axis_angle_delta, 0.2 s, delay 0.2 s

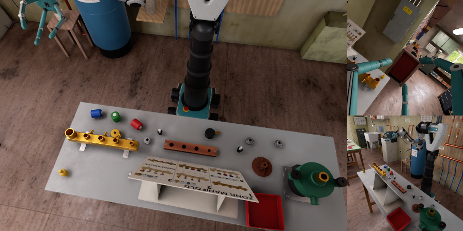R 321 -575 393, 98 17 -10, 18 -98 11, 76, tips 0 -43 200, 39 23 200, -39 22 200. Base. Camera 825 10 947, -44 -9 -89, -18 98 -2

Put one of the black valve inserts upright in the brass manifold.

position: 0.0 0.0 0.0; gripper: 4.0; thumb: 0.0 2.1 0.0; index: -1.7 -1.0 0.0; middle: 1.7 -1.0 0.0
